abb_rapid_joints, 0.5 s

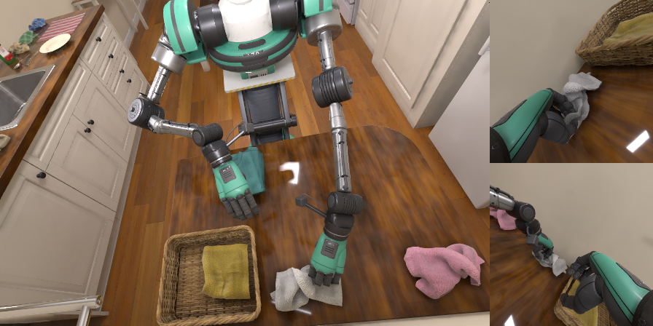R joints 57 42 -55 109 31 -59 46, 582 -74 957, 28 17 -95, 91 26 31, 39, tips 15 20 124, 21 74 126, 4 74 126, -13 74 122, -27 77 110. L joints 68 0 -29 22 47 -40 -31, 733 78 807, 12 -7 -99, -85 50 -14, 8, tips 16 -41 120, 21 -64 124, 4 -65 124, -13 -64 122, -28 -67 109. Torso joints 259. Base. Camera 853 16 1556, -56 -13 -82, 7 98 -20
T_ROB_R: MoveAbsJ [56.5,41.6,-55.2,109.0,31.0,-58.6,45.7], vmax, fine, tool0;
T_ROB_R: g_MoveTo 38.6;
T_ROB_R: Set_thumb [14.6,20.1,124.1];
T_ROB_R: Set_index [21.2,73.9,125.6];
T_ROB_R: Set_middle [3.9,73.6,125.6];
T_ROB_R: Set_ring [-12.6,74.1,121.9];
T_ROB_R: Set_little [-27.5,76.6,109.6];
T_ROB_L: MoveAbsJ [67.9,-0.4,-28.5,21.7,47.0,-39.8,-31.3], vmax, fine, tool0;
T_ROB_L: g_MoveTo 8.2;
T_ROB_L: Set_thumb [16.3,-41.3,120.2];
T_ROB_L: Set_index [21.1,-63.7,123.6];
T_ROB_L: Set_middle [4.1,-65.3,123.7];
T_ROB_L: Set_ring [-12.9,-64.1,121.8];
T_ROB_L: Set_little [-27.9,-66.6,109.4];
Set_torso [258.8];
Set_base [0.0,0.0,0.0];

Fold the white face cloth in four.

T_ROB_R: MoveAbsJ [56.5,41.5,-55.2,108.9,31.0,-58.6,45.7], vmax, fine, tool0;
T_ROB_R: g_MoveTo 38.8;
T_ROB_R: Set_thumb [14.8,20.7,124.1];
T_ROB_R: Set_index [21.1,73.6,125.6];
T_ROB_R: Set_middle [3.9,73.7,125.6];
T_ROB_R: Set_ring [-12.5,74.2,121.9];
T_ROB_R: Set_little [-27.4,76.8,109.5];
T_ROB_L: MoveAbsJ [69.0,-1.2,-28.1,19.0,47.7,-38.9,-32.8], vmax, fine, tool0;
T_ROB_L: g_MoveTo 13.9;
T_ROB_L: Set_thumb [15.6,-33.9,123.4];
T_ROB_L: Set_index [21.1,-63.7,124.7];
T_ROB_L: Set_middle [4.1,-64.3,125.0];
T_ROB_L: Set_ring [-12.9,-61.0,121.7];
T_ROB_L: Set_little [-27.9,-62.2,109.4];
